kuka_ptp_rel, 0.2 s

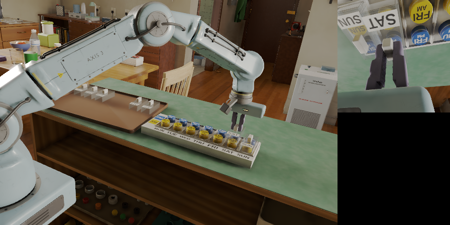R joints 31 56 -12 61 -10 75 -63, 594 -396 91, 0 0 -100, 1 100 0, 11. Torso joints 486. Base. Camera -247 -546 469, 83 39 -39, 45 -89 8

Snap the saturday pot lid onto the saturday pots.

PTP_REL {A1 0.00, A2 0.90, A3 0.28, A4 0.64, A5 0.69, A6 -1.96, A7 0.70}
GRIP(6.2)
